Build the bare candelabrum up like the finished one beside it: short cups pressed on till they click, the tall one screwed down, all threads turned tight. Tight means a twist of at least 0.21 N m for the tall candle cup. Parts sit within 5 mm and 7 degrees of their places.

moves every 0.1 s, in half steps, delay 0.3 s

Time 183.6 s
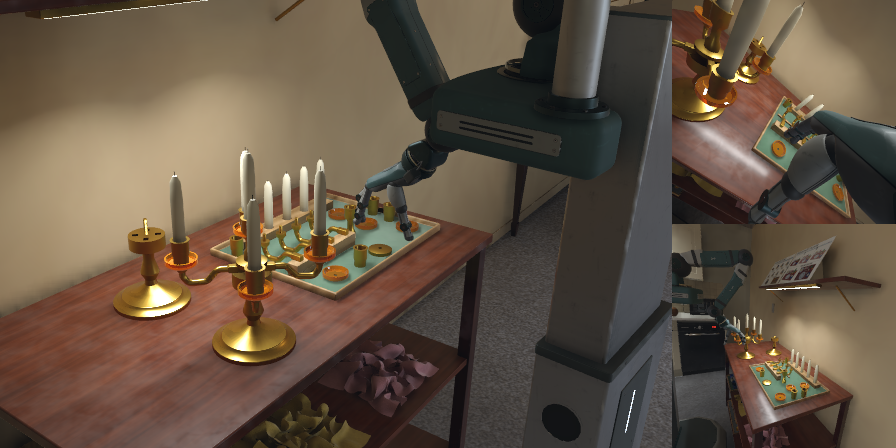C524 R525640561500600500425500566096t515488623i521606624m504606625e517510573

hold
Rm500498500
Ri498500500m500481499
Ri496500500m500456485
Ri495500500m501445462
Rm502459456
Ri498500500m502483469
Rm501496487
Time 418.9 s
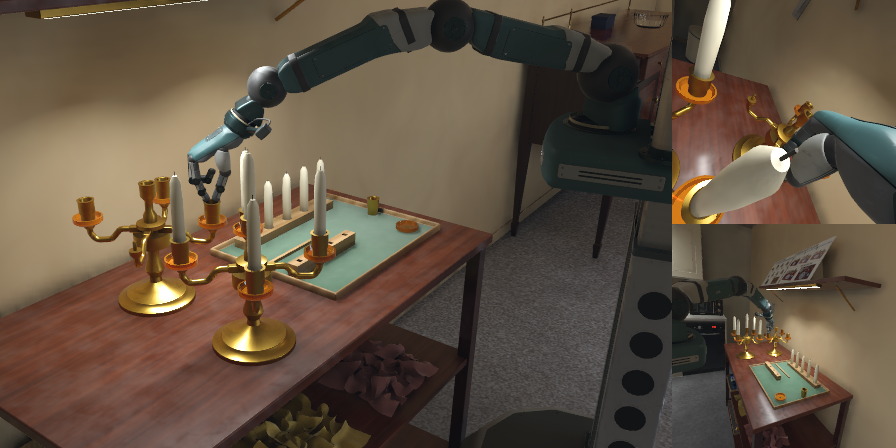C524 R441631576499600498400499491000t515537624i516555625m506544575e553552593

R503538504i499503501
hold
R507538503i499505502
Ri499506502
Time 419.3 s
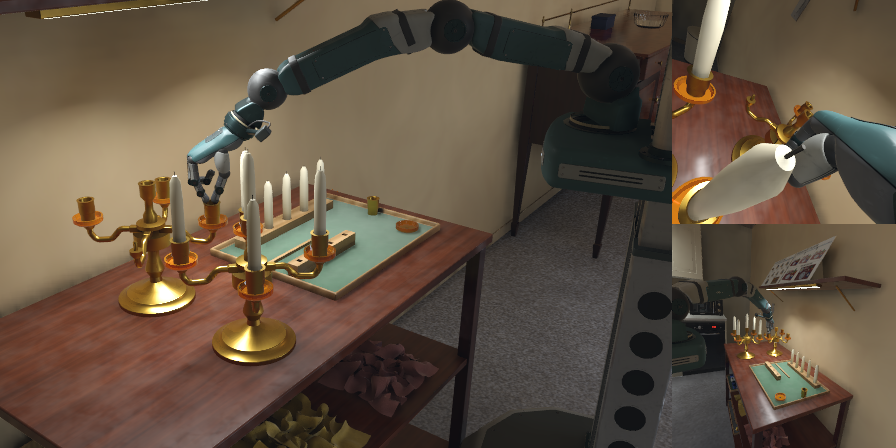C524 R441632576498600497400498492000t515537624i517553624m506544575e553553593

Ri499507502
Ri499508502
R506532501
R506524501i498509503
R506516501
R504510501
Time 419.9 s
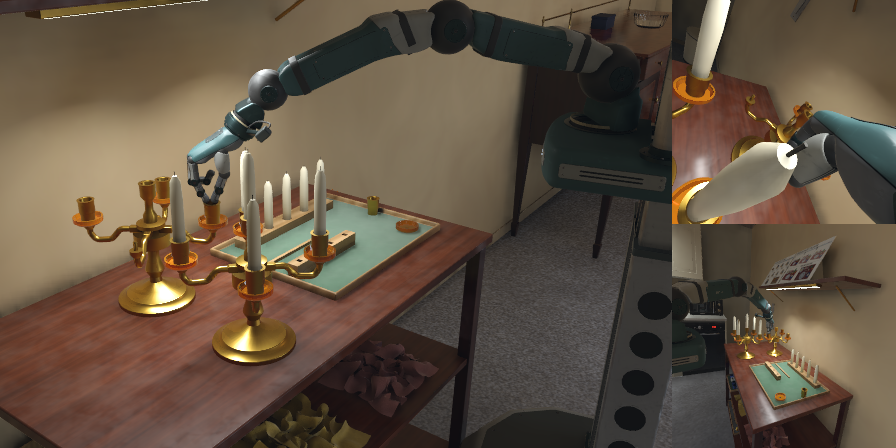C524 R441632576497600497400497492000t515537624i517553624m506544575e553553593

R502504502i499507502
R502498500i499507502
R500492500
R500488500i499504501
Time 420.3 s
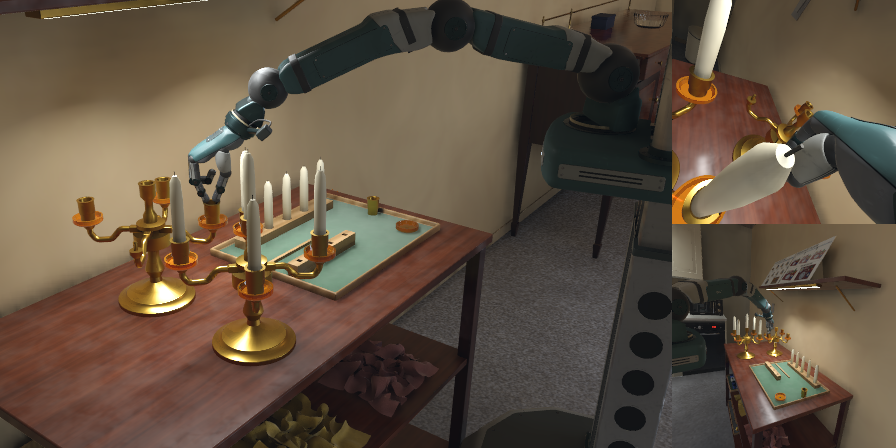C524 R442631576499600498400499492000t515537624i516557626m506544575e554551593

R500488502i500496499
Ri501494498
hold
hold
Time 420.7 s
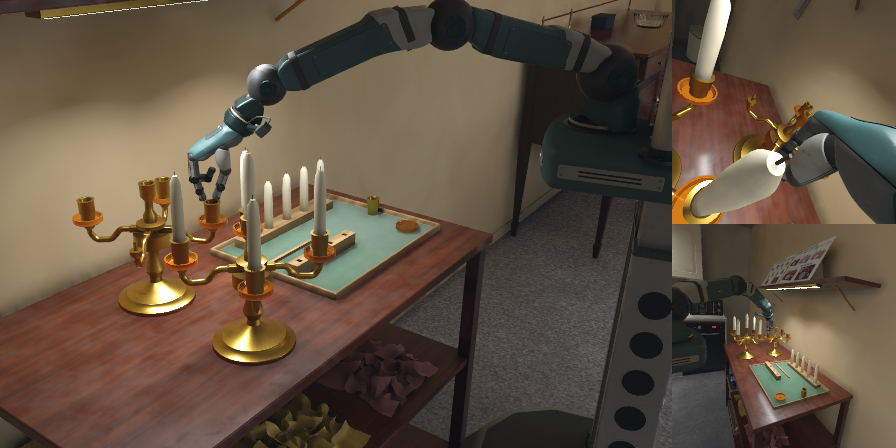C524 R442630576500600498400500491001t515537624i515563627m506544575e554550593

R505478503i500499500
R515454511
R537436533504498501500
R562432555507496503500
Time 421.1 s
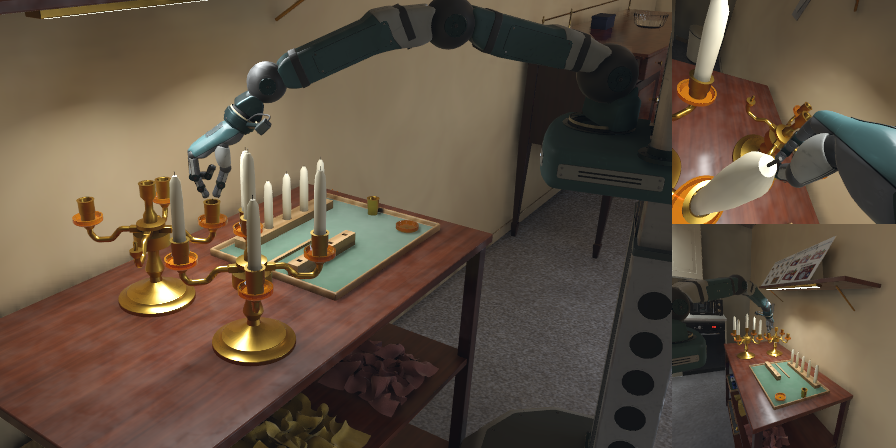C524 R442629576501600498400500491000t515537624i516557625m506544575e554549593

R582432571509496502500
R592440579511496502500
R597446586511498502500
R598452588513498502500
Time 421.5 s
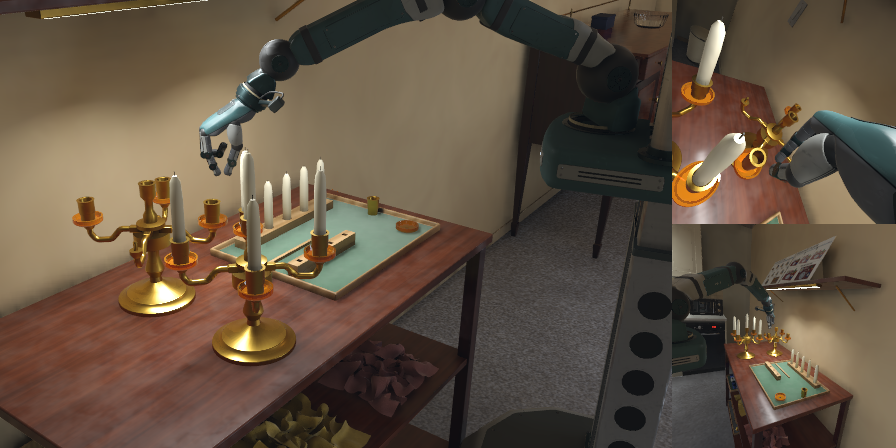C524 R449617582499600501400499490000t515537624i516556626m506544575e560534596

R598456588512500500500
R598458590512500500500
R600462592512502500500
R600464592512504500500
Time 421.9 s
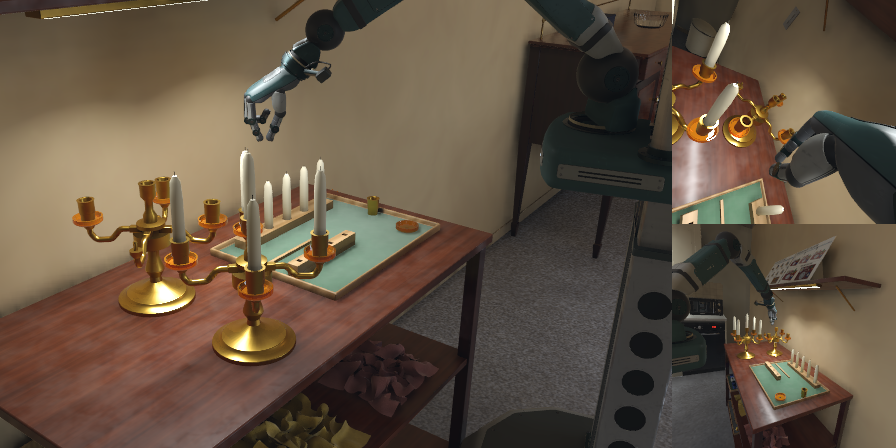C524 R469605599496600509401497488000t515537624i516556626m506544575e577512602

R598466592512504500500
R598468592512506500500
R601470596512508498500
R603474595512510498500
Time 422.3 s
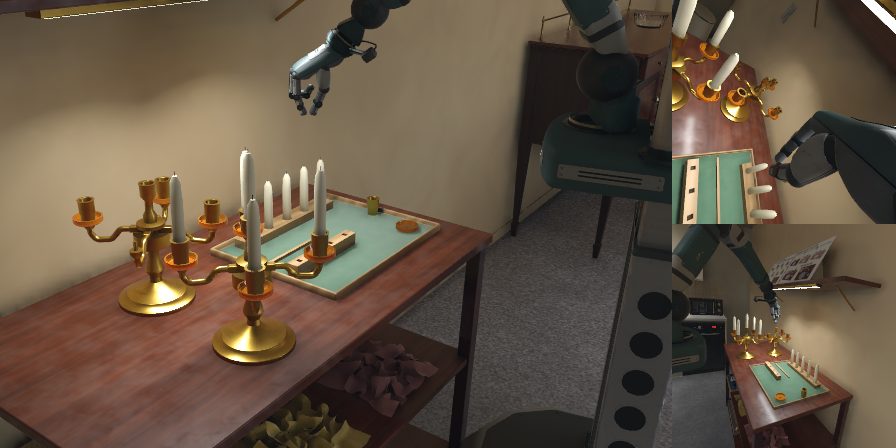C524 R490597618495598517401497489000t515537624i516556626m506544575e596499607

R602476598512512498500
R602480598511514496500
R599486596511516496500
R594492591509516496500
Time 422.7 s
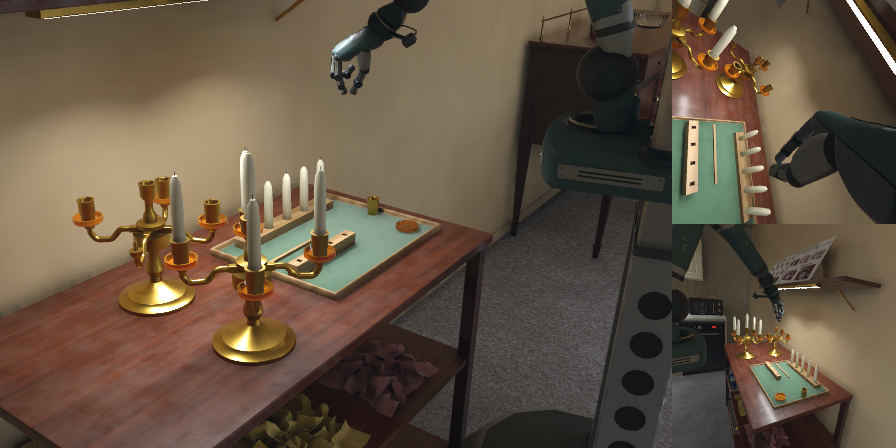C524 R514590638496596527400497496000t515537624i516556626m506544575e618491608

R574500575507514496500
R552504555505512497500
R529504533
hold
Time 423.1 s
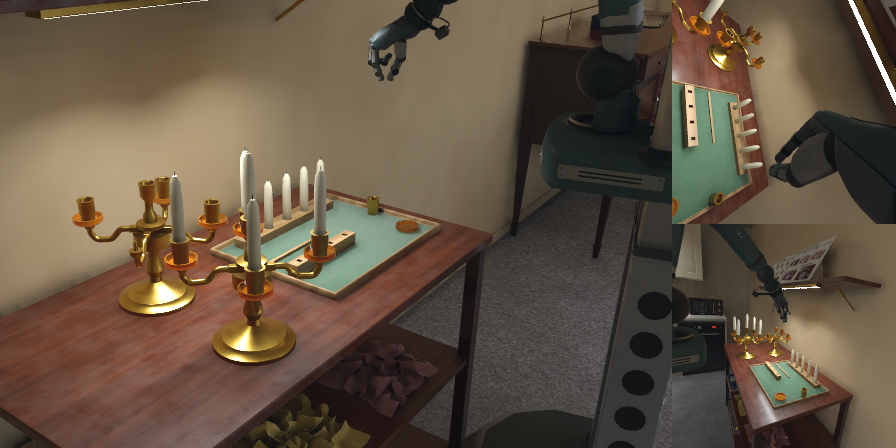C524 R534587656501594534400499507000t515537624i516556626m506544575e629490605

hold
hold
hold
hold
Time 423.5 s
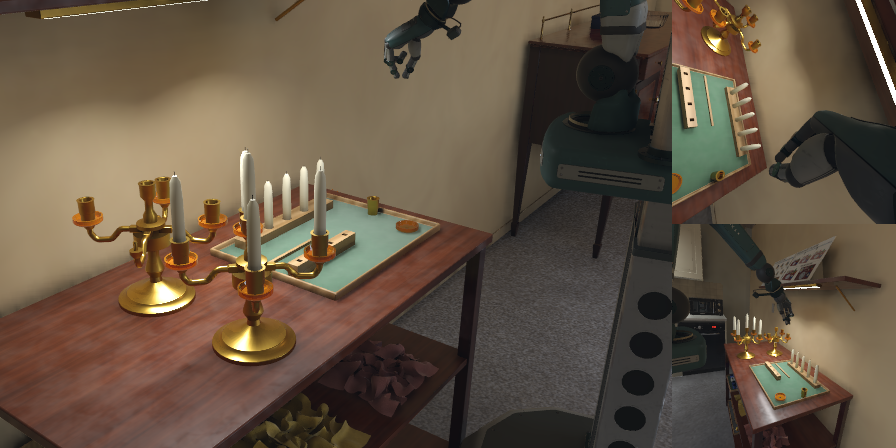C524 R540588661504594535401500510000t515537624i516556626m506544575e630490605

B498500503
B494500511
B486500523
B479499536
R504498497 B472499547
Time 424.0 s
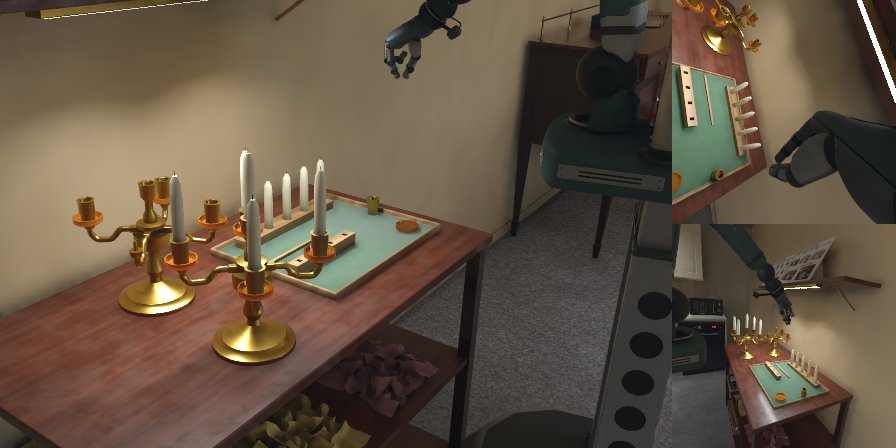C524 R540588661504594535401500510000t515537624i516556626m506544575e630490605

B466498556
B461498564
B458497571
R502500498 B455497575
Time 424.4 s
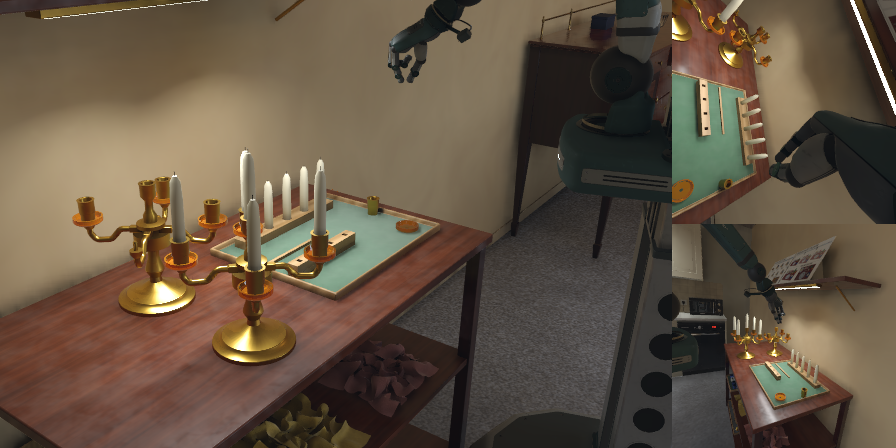C524 R542588648500594535400500501000t515537624i516556626m506544575e637490601

B453497578
B453497578
B453496578
B455497575
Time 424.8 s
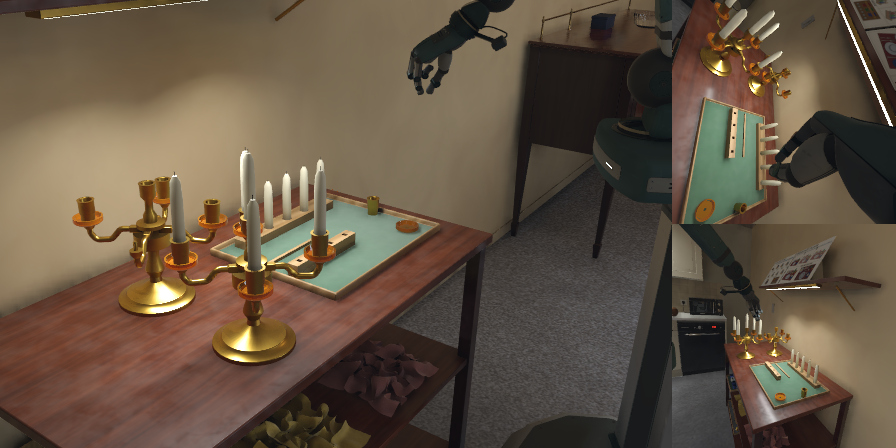C524 R552588615492594534403500477000t515537624i516556626m506544575e659490592

B459497567
B463497561
B469498552
R498500500 B475498540
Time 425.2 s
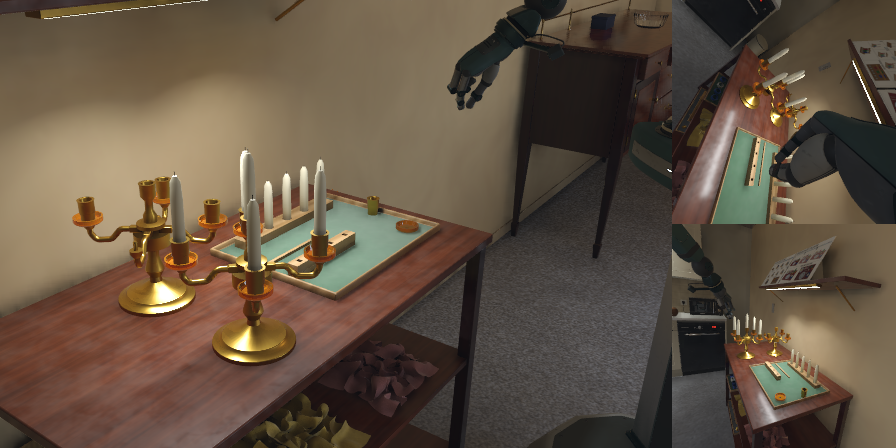C524 R568588591485594532409500458000t515537624i516556626m506544575e674490589

B481499530
R496502501 B488499518
B496499508
B506499505
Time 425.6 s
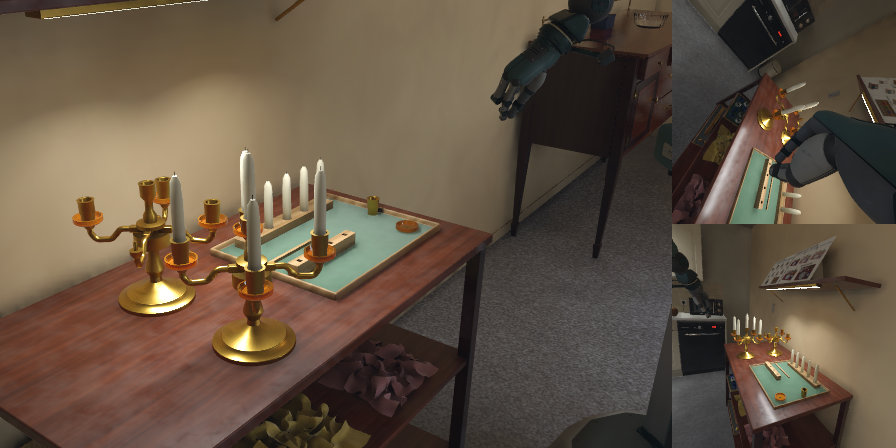C524 R584588573480594529418500443000t515537624i516556626m506544575e690490589

B516499508
B527500515
B536500522
B545501526
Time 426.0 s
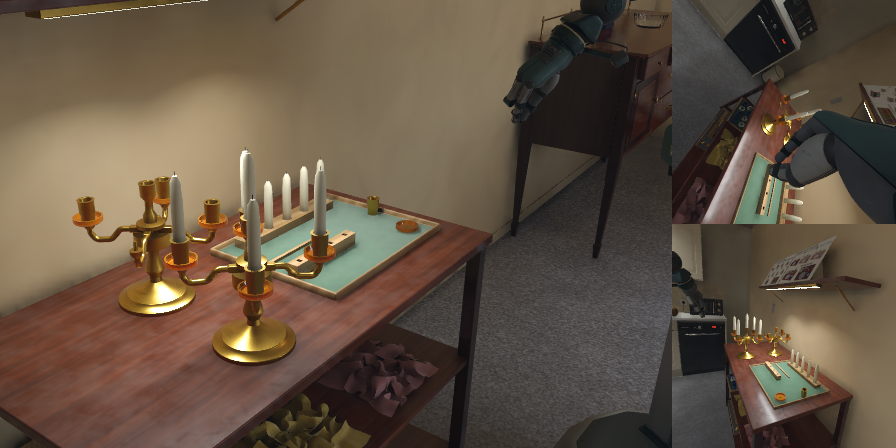C524 R585588570479594529419500441000t515537624i516556626m506544575e688490588

B553501529
B559502531
B564502533
B568502534
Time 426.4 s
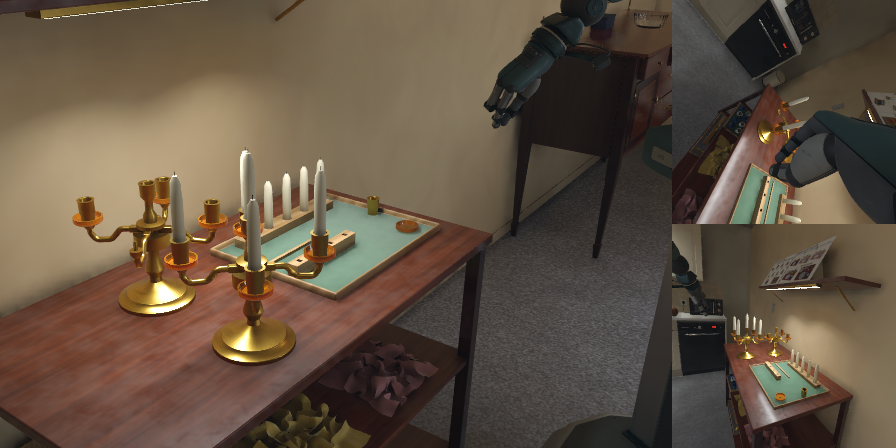C524 R573588560478594528422500438000t515537624i516556626m506544575e677490583

B569502534
B569503534
B567503533
B564502530
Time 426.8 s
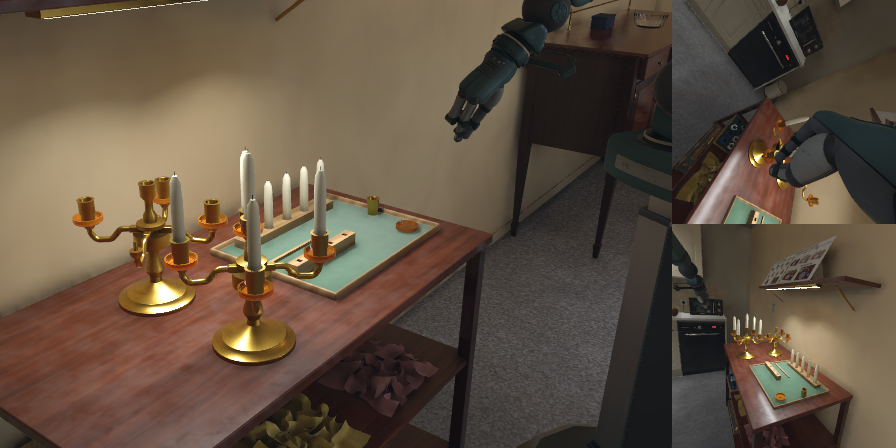C524 R549588535476594525428500430000t515537624i516556626m506544575e647490566

B559502527
B554502526
B545502521
R502498502 B537501515
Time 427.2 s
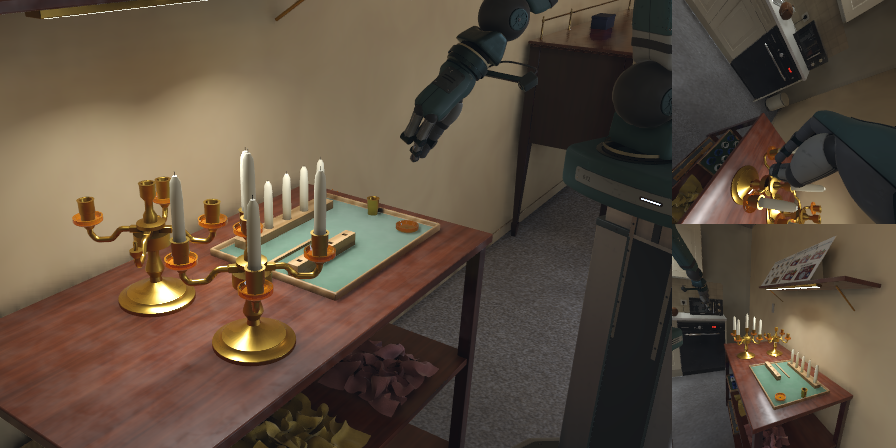C524 R531588512474594523434500425000t515537624i516556626m506544575e629490554

B527501510
B516501507
B506501502
B502501494
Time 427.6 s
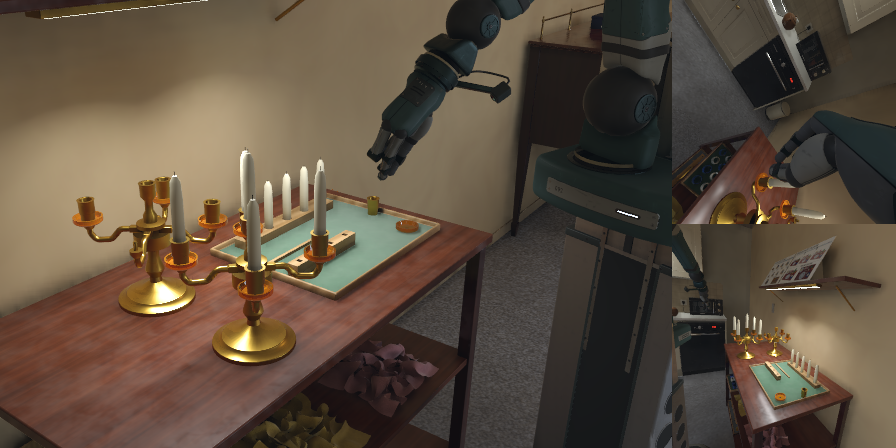C524 R518588492472594522440500420000t515537624i516556626m506544575e612490540

B501501485
B503501475
R498502500 B505501466
R498500502500502500500 B506501456
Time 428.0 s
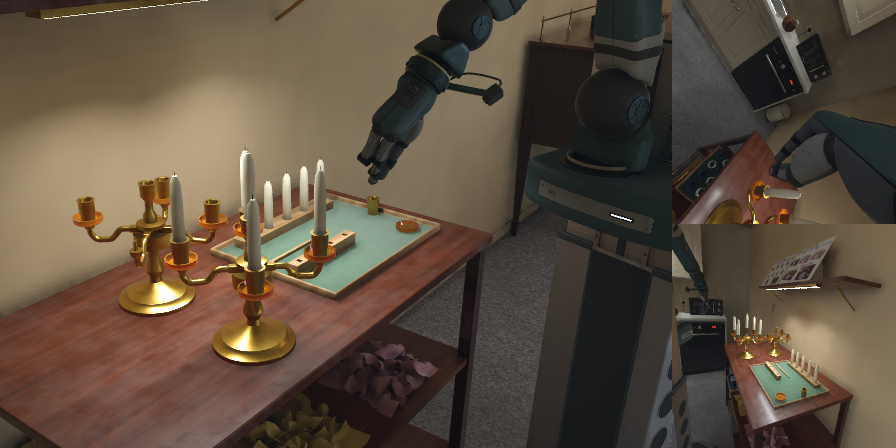C524 R516588490472594521440500420000t515537624i516556626m506544575e610490538

B507500448
B508500441
R500500500500500500500 B509500435
B510500429
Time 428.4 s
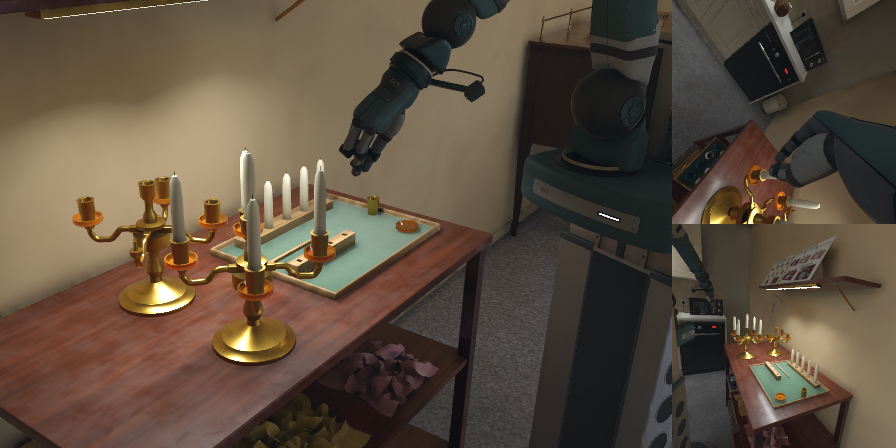C524 R508588502475594524431500427000t515537624i516556626m506544575e607490539

R500500502 B511500423
B511500419
B511500416
B512500415
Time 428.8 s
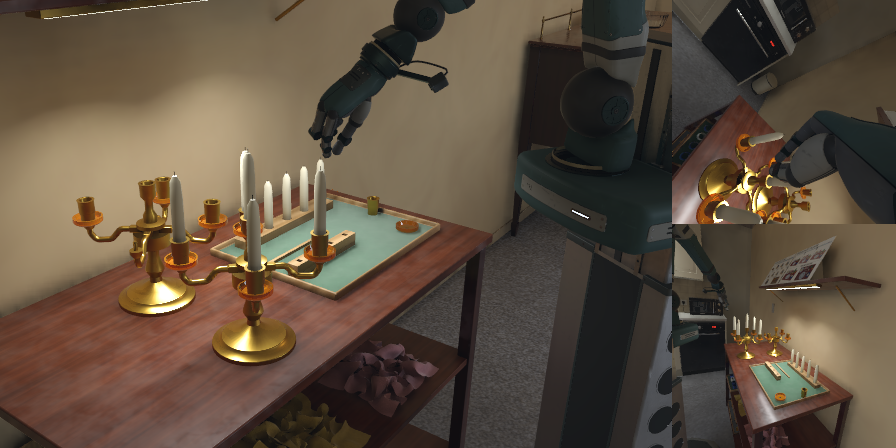C524 R498588523480594529418500442000t515537624i516556626m506544575e602490542

B512500414
B512500414
B511500417
B511500420
